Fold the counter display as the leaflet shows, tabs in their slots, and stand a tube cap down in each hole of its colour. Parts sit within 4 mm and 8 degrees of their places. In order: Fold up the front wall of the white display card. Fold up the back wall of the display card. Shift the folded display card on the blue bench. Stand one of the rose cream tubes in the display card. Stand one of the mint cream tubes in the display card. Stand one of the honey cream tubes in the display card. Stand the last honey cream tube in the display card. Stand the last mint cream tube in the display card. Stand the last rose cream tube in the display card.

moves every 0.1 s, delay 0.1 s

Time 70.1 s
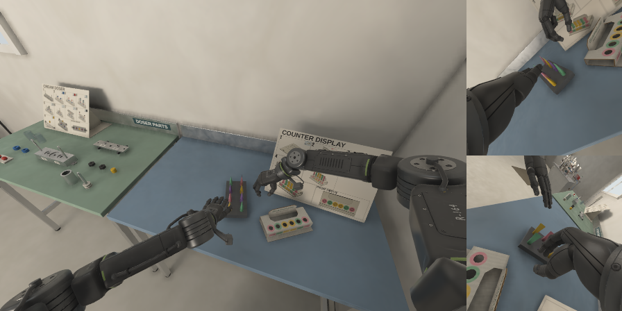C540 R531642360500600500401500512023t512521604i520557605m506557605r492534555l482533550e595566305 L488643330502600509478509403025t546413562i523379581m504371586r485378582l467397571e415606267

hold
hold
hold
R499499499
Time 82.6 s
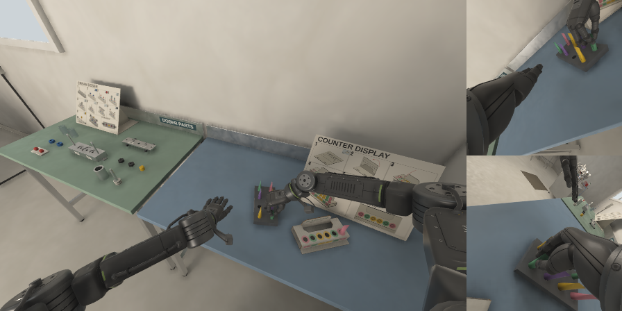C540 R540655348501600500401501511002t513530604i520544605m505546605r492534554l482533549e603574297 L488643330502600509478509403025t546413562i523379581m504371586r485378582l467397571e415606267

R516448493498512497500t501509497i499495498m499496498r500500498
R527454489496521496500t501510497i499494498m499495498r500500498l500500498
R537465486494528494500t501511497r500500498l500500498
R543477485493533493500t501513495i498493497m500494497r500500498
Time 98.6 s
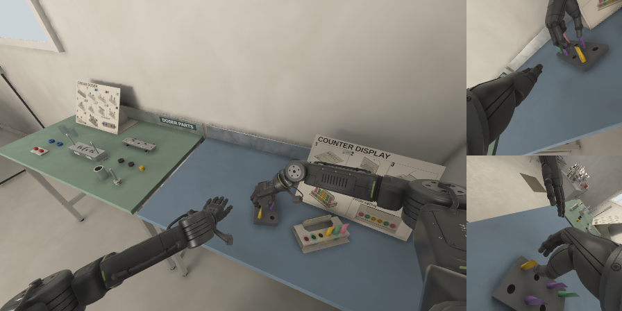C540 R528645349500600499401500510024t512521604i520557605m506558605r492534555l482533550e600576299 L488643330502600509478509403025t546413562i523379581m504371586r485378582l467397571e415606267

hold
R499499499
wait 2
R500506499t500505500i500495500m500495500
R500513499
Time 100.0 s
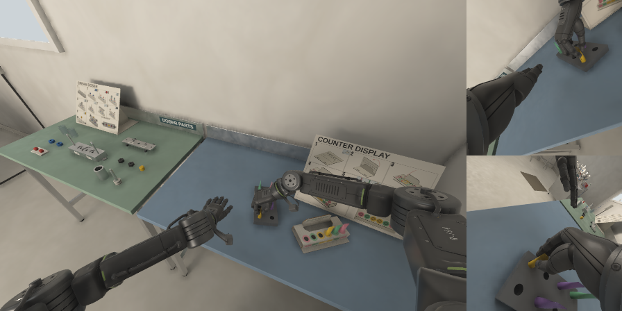C540 R528655349500600500401500510004t513529605i520546606m506547606r492534555l482533550e597581299 L488643330502600509478509403025t546413562i523379581m504371586r485378582l467397571e415606267

R500486499t501512496i499497498m499496497r500500498l500500498e502491503
R501472499t502515494i498496497m499495497l501500498
R507459496499506499500t501509497i499496498m500496498r500500497
R516456491497512497500l501501498
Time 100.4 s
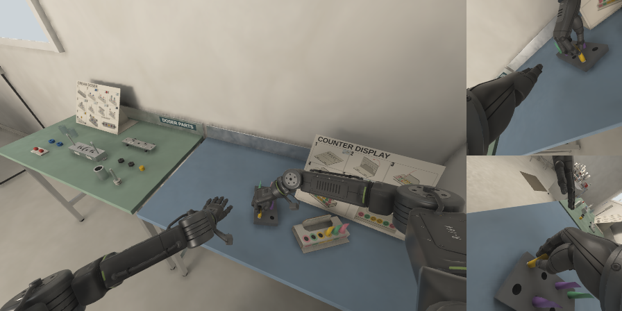C540 R528652349500600500401500511002t513531604i520546605m505546605r492534554l482533549e598579299 L488643330502600509478509403025t546413562i523379581m504371586r485378582l467397571e415606267

R527467486496521495500t500508497i499494498r500500498
R536482483494528494500t501510497m500495498r500500498l500500498
R541494481493532493500t501511496i498493498r500500498l500500498
R543499482493534493500r500500498
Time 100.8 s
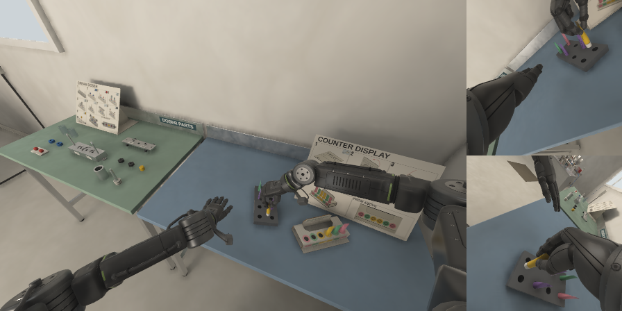C540 R536641346504600496405505529002t513531604i520546605m505546605r492534552l483534547e607571294 L488643330502600509478509403025t546413562i523379581m504371586r485378582l467397571e415606267

R543501481493534492500t501512496m499494497r500500498l500500498
R543501481493534492500i499493497r500500498
R543501480493534492500
R544501480493534492500
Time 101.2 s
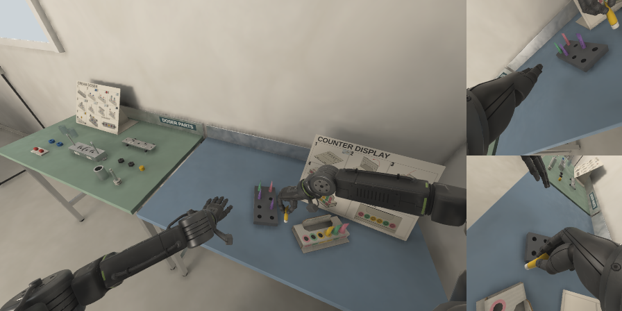C540 R550641340509599486423516562001t513532604i520545606m505546605r492534549l482533544e615566285 L488643330502600509478509403025t546413562i523379581m504371586r485378582l467397571e415606267

R545501480493534492500t500510497i499495498m500495498r500501499l500501499
R545502481493534492500t500508497m500496498
R546506485494532493500i498496498
R546510489494528493500r499501499l500501499
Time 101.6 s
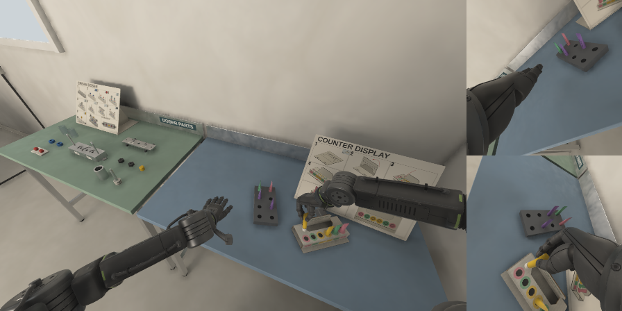C540 R565642333510596474454527584001t512532604i520545605m505546605r492534548l482534543e620562276 L488643330502600509478509403025t546413562i523379581m504371586r485378582l467397571e415606267

R538513496496519495500
R528514501
R516511503
R509507502500501499500
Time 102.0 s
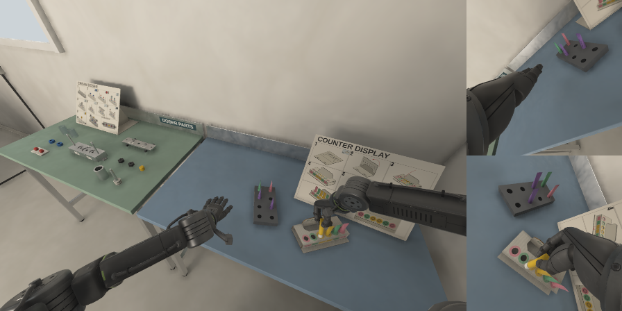C540 R578645331508594467478534591002t512531604i519545605m505546605r491535547l482535543e622561272 L488643330502600509478509403025t546413562i523379581m504371586r485378582l467397571e415606267

hold
hold
hold
hold
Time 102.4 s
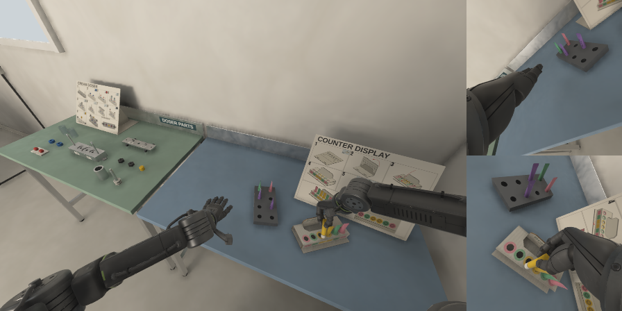C540 R581647332508594467479534592002t512531604i519545605m505546605r491535547l482535543e622561272 L488643330502600509478509403025t546413562i523379581m504371586r485378582l467397571e415606267

R498500501500494501500
R497502502500487503500
R497503503500483503500
R497503503500482503500
R497502503500487502500
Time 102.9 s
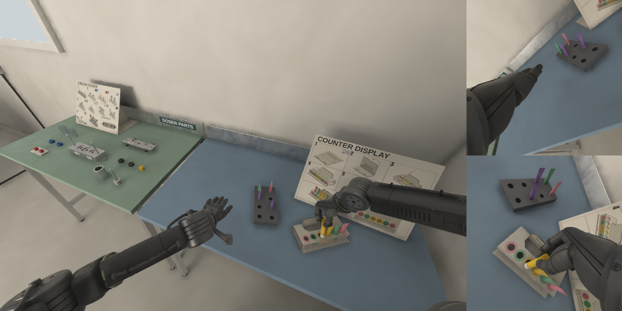C540 R581648333509594467469534589002t512531604i519545605m505546605r491535547l482535543e622562273 L488643330502600509478509403025t546413562i523379581m504371586r485378582l467397571e415606267

R498502504
R498502504
R498503504
R498503502
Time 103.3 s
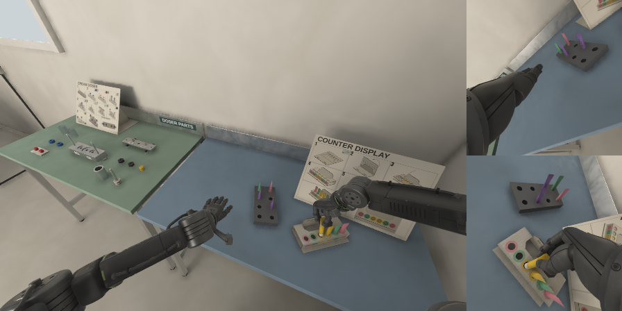C540 R580649334511594468458534585002t512531604i519545605m505546605r491535547l482535543e621563274 L488643330502600509478509403025t546413562i523379581m504371586r485378582l467397571e415606267

R499504500502500501500
R501505493508500502500
R504506485515500503500
R504508481521501504500
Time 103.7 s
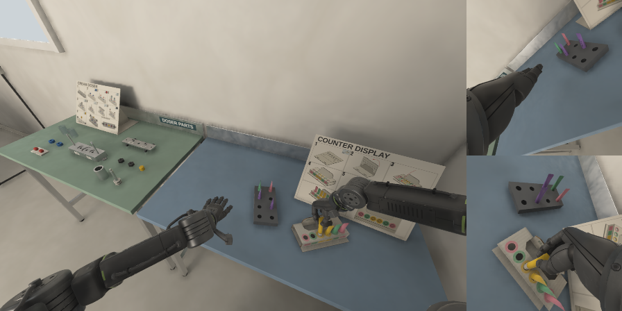C540 R580651335511595471458531585002t512531604i519545605m505546605r491535547l482535543e621563274 L488643330502600509478509403025t546413562i523379581m504371586r485378582l467397571e415606267

R503509482523500505500
R501510486520500505500
R499509490515499505500
R498506494509499503500
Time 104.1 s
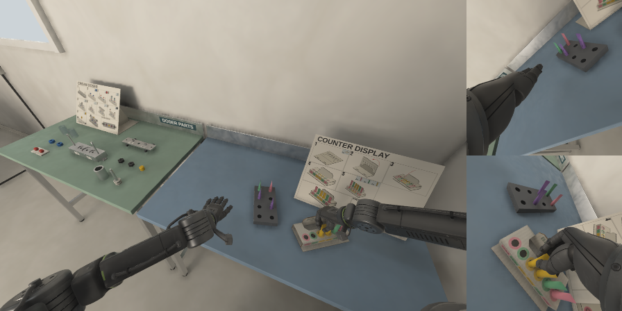C540 R581654331506600494458509590002t512531604i519545605m505546605r491535547l482535543e624561267 L488643330502600509478509403025t546413562i523379581m504371586r485378582l467397571e415606267

R498503496
hold
R499500498501500500500
hold
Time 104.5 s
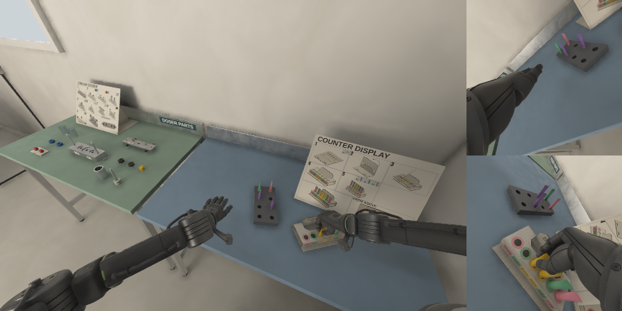C540 R581656330504600501457500590002t512531604i519545605m505546605r491535547l482535543e624560266 L488643330502600509478509403025t546413562i523379581m504371586r485378582l467397571e415606267

hold
Rt499508498r500501500
hold
hold
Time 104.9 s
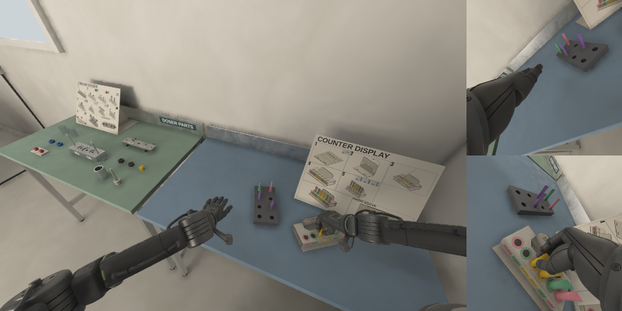C540 R581656330504600502457500590002t512531604i519545605m505546605r491535547l482535543e624560266 L488643330502600509478509403025t546413562i523379581m504371586r485378582l467397571e415606267

Rt500510496
Rt500511496i499495498m500495498
hold
Rt500508498i500496499m500496499
Rt500507498
Rt500503499i500498499m500498499
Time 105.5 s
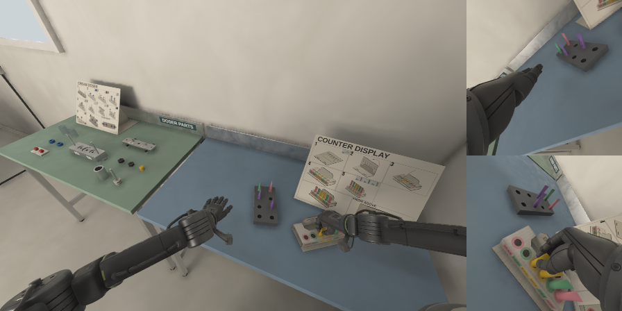C540 R581656330504600502457500590002t512532604i520545605m505546605r491536547l482535542e624560266 L488643330502600509478509403025t546413562i523379581m504371586r485378582l467397571e415606267

R500502499t500500499i499500500m500500499
Rt500499500i500502500m500501500
Rt500499500i500502500m500502500
Rt500498500i500503500m500503500
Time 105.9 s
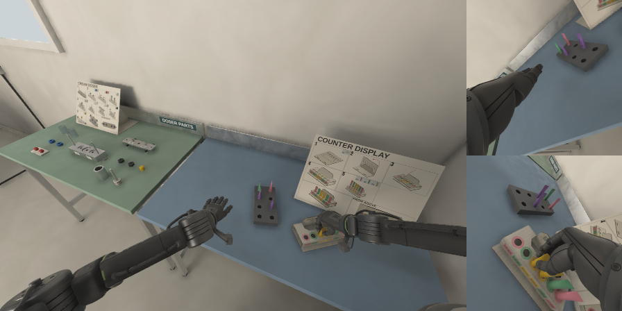C540 R581656330504600502457500590005t512530604i520546605m505548605r491536547l482535542e624561266 L488643330502600509478509403025t546413562i523379581m504371586r485378582l467397571e415606267

R499499499t500496500i499505500m500505500
R499489499t500491500i500510500m500510500r500498502l500499501
R498475499t501493500m500508500r500498505l500498504
R494461503r500499504l500499503
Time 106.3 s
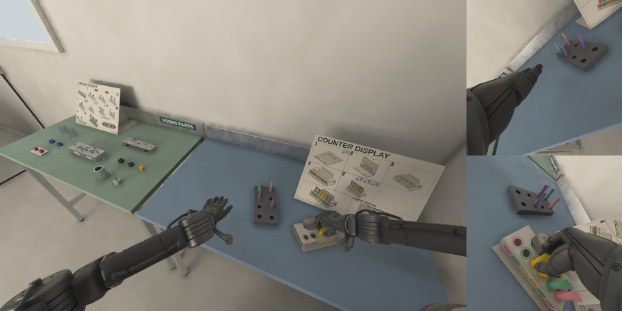C540 R581655330504600502457500590017t512524604i519553605m505555605r491535548l481535543e624560266 L488643330502600509478509403025t546413562i523379581m504371586r485378582l467397571e415606267

R487454508500499500500r500500503l501499505
R475460520501494499500r500500502
R464472531502486498500l501499503
R457485541504478497500r500500502
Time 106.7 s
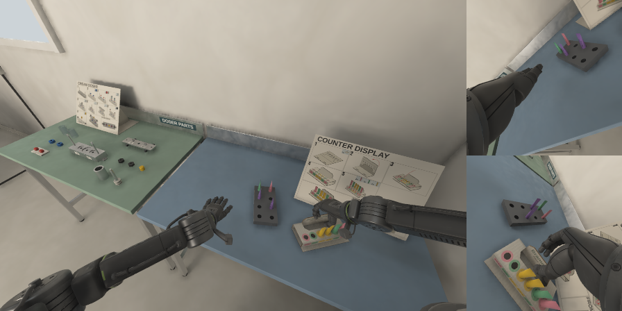C540 R576642334504600503454500589024t512521604i520557605m505558605r491534552l482533548e625556264 L488643331502600509478509403025t546413562i523379581m504371586r485378582l467397571e415606268

R455493545505472497500l500500502e483521542
R455497547506469496500r500500502e477519548
R455498547507467496500
R455498546507467496500
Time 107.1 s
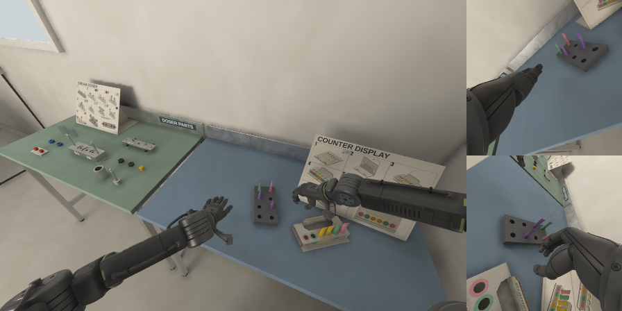C540 R562640349506599509430498571024t512521604i520557605m505558605r491534554l482533550e620563275 L488643330502600509478509403025t546413562i523379581m504371586r485378582l467397571e415606267

R455498546507466496500r500500501
R455498547507467496500
R455499547507467496500
R455502546507469496500
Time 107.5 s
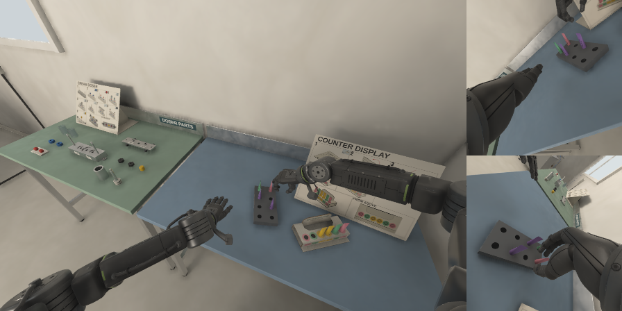C540 R548640365506598518408498540024t512521604i520557605m505558605r492534555l482533550e609568292 L488643330502600509478509403025t546413562i523379581m504371586r485378582l467397571e415606267

R456506545507473497500
R463511537505481498500
R472514527503489499500
R482512515
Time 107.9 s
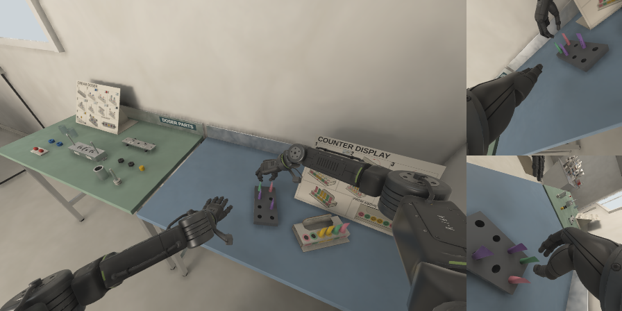C540 R535642380503597525401500512024t512521604i520557605m505558605r492534556l482533550e592576305 L488643330502600509478509403025t546413562i523379581m504371586r485378582l467397571e415606267

R491508508
R496503503
hold
hold
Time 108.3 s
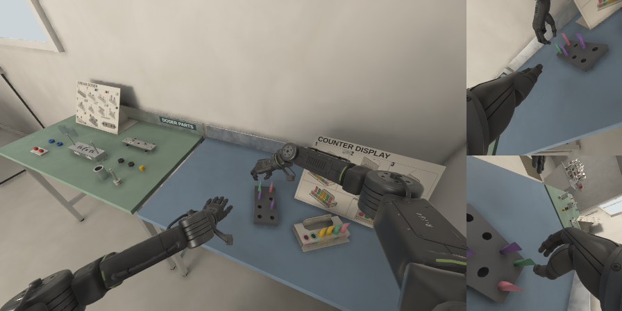C540 R532645383502597525400500510024t512521604i520557605m505558605r492534556l482533550e584579308 L488643330502600509478509403025t546413562i523379581m504371586r485378582l467397571e415606267

hold
R500507498t500504500i500496500m500496500
R500514499
R500520499t500504500i500496500m500495500
R499522499t500503500i500496500m500495500
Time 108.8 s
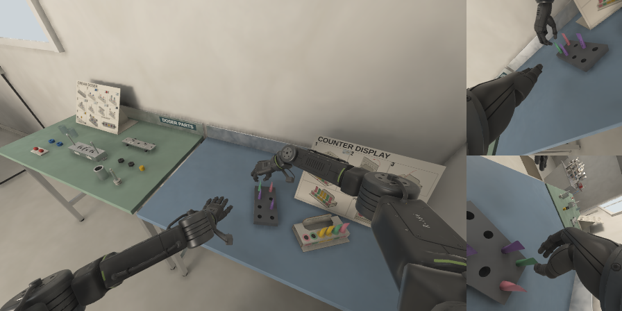C540 R532648383502597526401500510017t513524604i520554605m505555605r492534556l482533550e583580308 L488643330502600509478509403025t546413562i523379581m504371586r485378582l467397571e415606267

R499522499t500503500i500496500m500495500
R499519499t500503500i500496500m500495500
R500512498t500503500i500495500m500495500
R500506498t500504500i500496500m500495500
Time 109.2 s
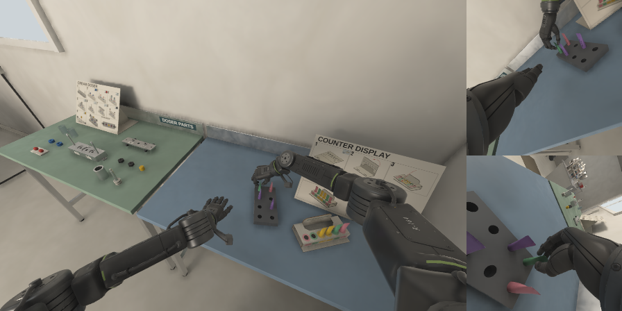C540 R532655383502597526400500510009t513528604i520550605m505549605r492534556l482533550e579584308 L488643330502600509478509403025t546413562i523379581m504371586r485378582l467397571e415606267

Ri500495500m500495500
R499497499t500499500m500499500
R499484499t500504499i499498499m500498499r500500499l500500499e504490503
R500469498500501499500t501510496i499497498m500497497r500500498l500500498e514480502
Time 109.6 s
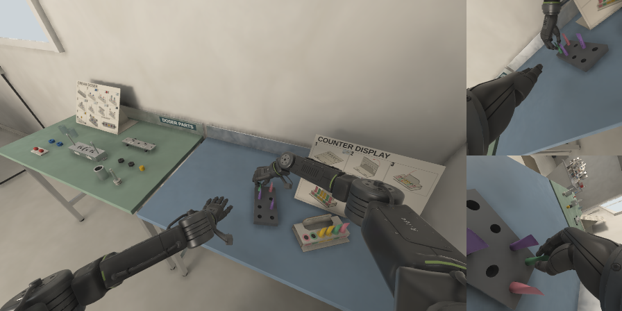C540 R532655384503597526400500510006t513527605i520546606m505546606r492534556l482533550e579585308 L488643330502600509478509403025t546413562i523379581m504371586r485378582l467397571e415606267

R505454491499505498500t502515495i499496498m500495497l501500498e530468497
R512448480498512497500i499495498r500500498l501500498e542461492
R520453467496520496500t501512496i498494498m500494497r500500498l501501498
R527465455494528495500r500500498l501500498
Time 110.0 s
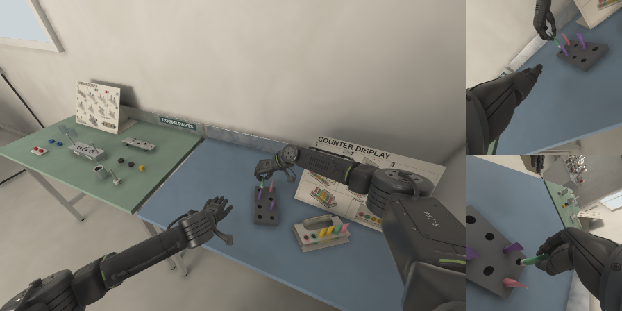C540 R534642380507597525402503517003t513531604i520547605m505546605r492534553l482533548e587577307 L488643330502600509478509403025t546413562i523379581m504371586r485378582l467397571e415606267

R531477449493533494500r500500498l500500498
R532485446493535493500m499494497r500500498l500500498
R533491446493536492500
R533496447493536492500r500500498l500500498
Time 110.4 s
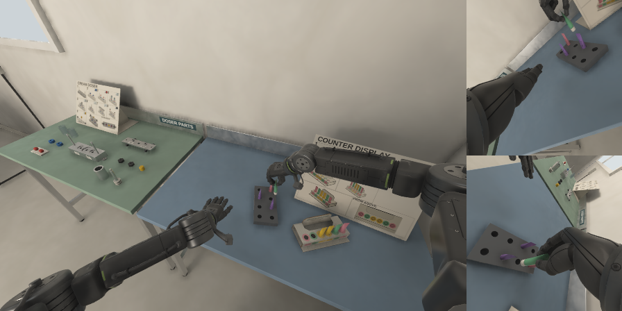C540 R544634364521597513414512550003t513531604i519547605m506546605r492534551l482533546e603565299 L488643330502600509478509403025t546413562i523379581m504371586r485378582l467397571e415606267

R534502447493536492500
R535506447493536492500r500501498l500501498
R535511447492536492500
R536516449492535492500
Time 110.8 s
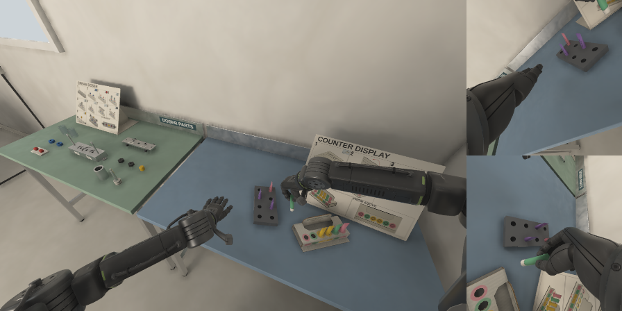C540 R556635347530595495442523578003t513531604i519547605m506546605r492534549l482534544e612563289 L488643330502600509478509403025t546413562i523379581m504371586r485378582l467397571e415606267

R537523453493533492500
R538527461494529493500r500501499l500501499
R533526476496520495500
R526522491
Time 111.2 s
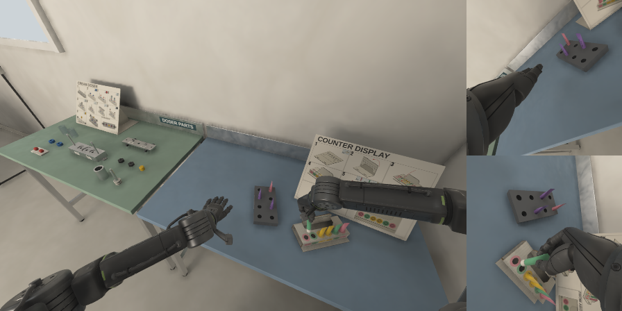C540 R568642332532592476475532591003t513531604i519547605m506546605r492535548l482535543e617563282 L488643330502600509478509403025t546413562i523379581m504371586r485378582l467397571e415606267

R517514500
R509508502
hold
hold
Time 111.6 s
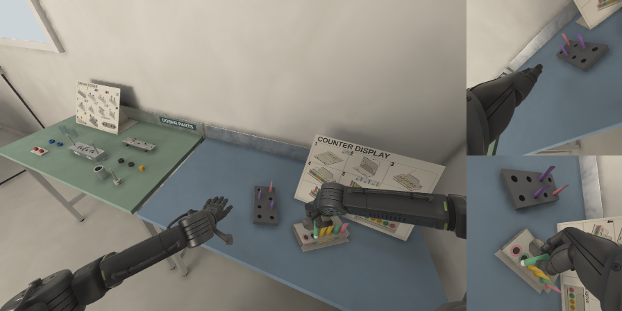C540 R574647331532591473481534592003t513531604i519547605m506546605r492535547l482535542e618564280 L488643330502600509478509403025t546413562i523379581m504371586r485378582l467397571e415606267

hold
R500501501500496504500
R500503503500492508500
R500504505501492508500
R500504505
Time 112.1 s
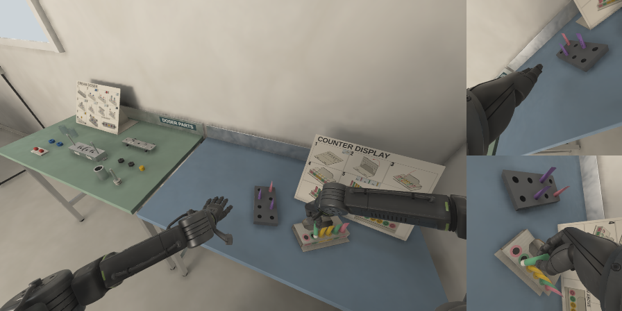C540 R574648332530592474476534591003t513531604i519547605m506546605r492535547l482535542e618564280 L488643330502600509478509403025t546413562i523379581m504371586r485378582l467397571e415606267

R499503504
R498503504500499500500
R498503502
R499504499501500500500
